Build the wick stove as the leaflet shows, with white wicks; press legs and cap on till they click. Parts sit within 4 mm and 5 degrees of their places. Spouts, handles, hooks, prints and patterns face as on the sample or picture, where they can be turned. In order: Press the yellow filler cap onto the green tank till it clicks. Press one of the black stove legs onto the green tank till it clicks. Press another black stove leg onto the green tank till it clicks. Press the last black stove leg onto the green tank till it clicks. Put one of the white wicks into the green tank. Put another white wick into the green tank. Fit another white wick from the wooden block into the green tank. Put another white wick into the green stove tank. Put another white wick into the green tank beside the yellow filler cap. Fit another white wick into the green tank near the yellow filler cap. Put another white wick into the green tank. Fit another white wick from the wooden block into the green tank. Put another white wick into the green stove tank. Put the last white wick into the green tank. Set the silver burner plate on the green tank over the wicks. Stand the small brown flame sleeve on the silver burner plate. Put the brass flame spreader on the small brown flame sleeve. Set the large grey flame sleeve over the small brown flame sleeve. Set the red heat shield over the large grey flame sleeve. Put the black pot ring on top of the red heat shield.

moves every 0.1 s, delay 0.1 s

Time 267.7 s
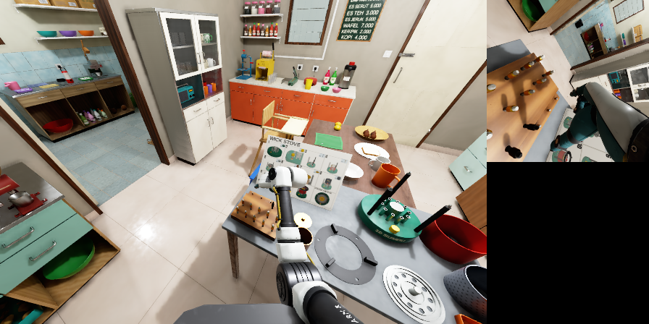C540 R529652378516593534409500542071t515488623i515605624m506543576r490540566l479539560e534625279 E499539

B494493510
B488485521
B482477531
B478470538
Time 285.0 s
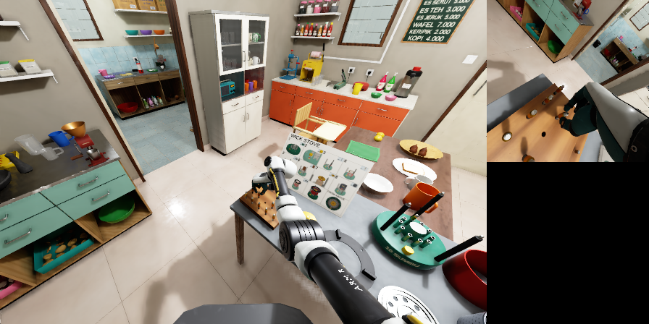C540 R520665386500600500413500550005t515532624i516560626m506544574r490540566l479539559e537607298 E499539

R499498499t500503501i501494500
Rt500501500i500497499
Rt501506498i501493497m500500499r500500499l500501499
Rt501511496i501490496m500500497r500500497l501501498
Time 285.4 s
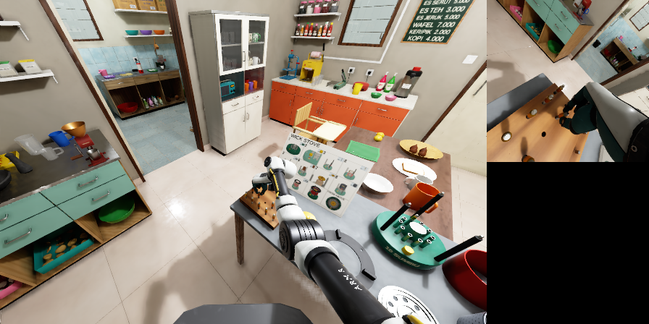C540 R520665386500600501413500550003t515532625i516556626m506544574r490540566l479539559e537606298 E499539

Rt501512496i502489496l501501497
Rt501512496i502489496m500500497r500500497
Ri502488496m500500497r500500497l500500498
R499492498m500500497r500500497l500500498
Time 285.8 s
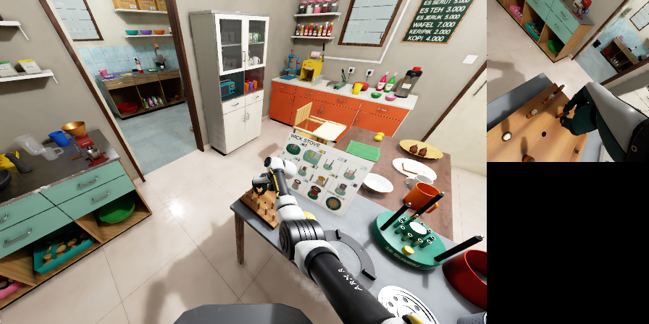C540 R520665386500600500413500550001t515534624i516556626m506544571r490540562l479540556e537606298 E499539

R499482498500501500500m500500497r500500497l500500498
R502469498500503500500
R507460498500504500500m500500497r500501497l500501498
R515459497500504500500
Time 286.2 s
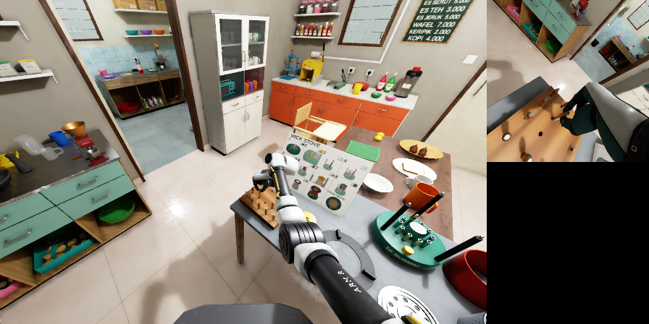C540 R521657386500600501415500552001t515534624i516555626m506544567r490540559l479540554e537608297 E499539

R525465496500504500500
R532475495499508500500t502511497m500500497r500501498l500501498
R532484495499514500500
R536491494500517500500
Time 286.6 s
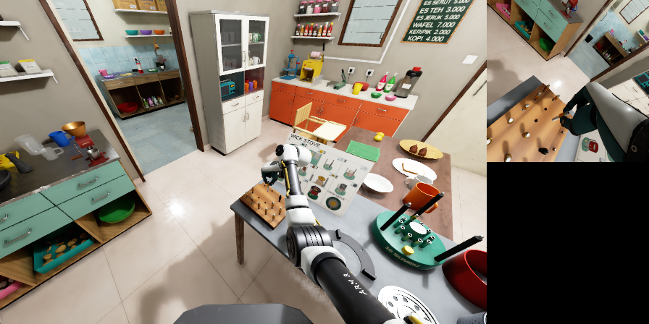C540 R532644385500600500420500560001t515534624i516555626m506544564r490541557l478541552e542610296 E499539

R545492493500516500500i502489496m500501499r499502499
R553492492500515500500
R555492492500515500500
R556492492500515500500
